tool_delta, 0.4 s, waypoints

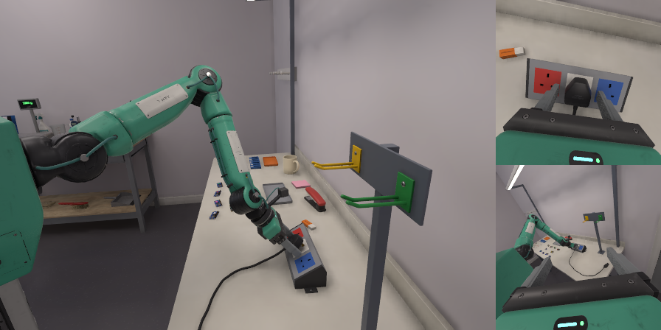R -318 19 15, 65 20 73, 72 14 -68, 110. L 108 491 688, 65 76 5, 5 2 -100, 74. Camera 1409, -2 32 95, 100 6 0

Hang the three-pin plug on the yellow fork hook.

R500500500500500500500 L500500500500500500437
